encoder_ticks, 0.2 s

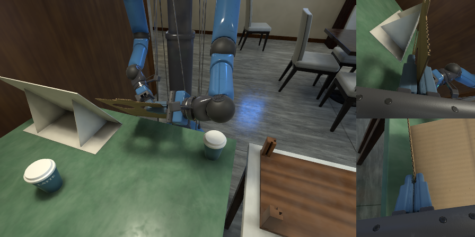R joints -4 -31 113 45 -40 62, 383 -96 67, 67 49 -56, 68 -10 73, 5. L joints -8 34 55 75 -101 128, 551 -61 220, -33 -91 -25, -75 9 65, 6. Torso joints 738. Base. Camera 997 55 557, -76 -5 -65, -6 100 -2
2007,1694,3335,2556,1596,2755,5,1961,2432,2672,2902,895,3502,6,738,0,0,2048

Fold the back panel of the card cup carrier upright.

2013,1705,3348,2523,1545,2812,26,1960,2429,2676,2902,896,3504,0,738,0,0,2048
